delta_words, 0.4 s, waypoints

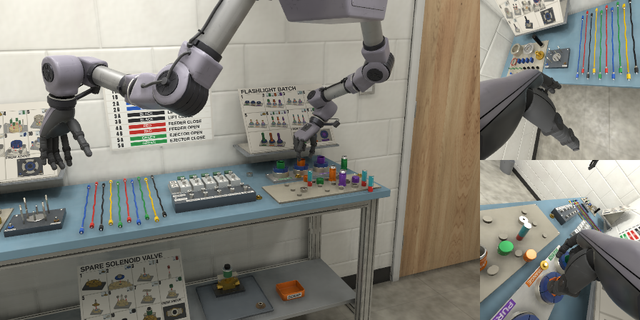R 255 446 1564, -8 99 8, -86 -2 -52, 32, tips 15 14 124, 23 79 126, 5 43 74, -11 40 66, -27 38 59. L -431 260 963, 32 93 -19, 78 -37 -51, 96, tips 15 12 123, 26 -105 124, 5 -106 125, -16 -106 122, -40 -102 103. Base. Camera 1402, -1 28 96, 100 3 0

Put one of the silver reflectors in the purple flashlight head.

R right 115 down 30 near 9 tipnear 5 cw 25 tipright 3 open 1t500501500i501500500m500500500r500500500l500500500 L right 0 tipaway 0 B500500500
